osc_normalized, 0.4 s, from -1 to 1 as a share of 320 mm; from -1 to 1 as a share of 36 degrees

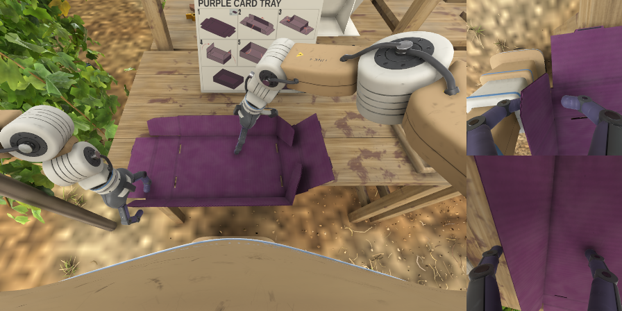R 495 -10 28, 14 27 -95, -99 -2 -15, 126, tips 0 -75 146, 0 74 146. L 254 249 17, -1 -18 -98, 100 -7 1, 48, tips 0 32 130, 0 -32 131. Base. Head 0 60. Camera 85 2 578, 50 0 -87, 0 -100 0

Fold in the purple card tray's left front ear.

[0.000, 0.000, 0.000, 0.000, 0.000, 0.000, -1.00, 0.000, 0.000, 0.000, 0.000, -0.004, -0.002, -0.001, -0.007, 0.001, 0.000, 0.000, 0.000, 0.24, 0.000, 0.000, 0.000, 0.000, 0.000, 0.000, 0.000, 0.000, 0.000, 0.000, 0.000]
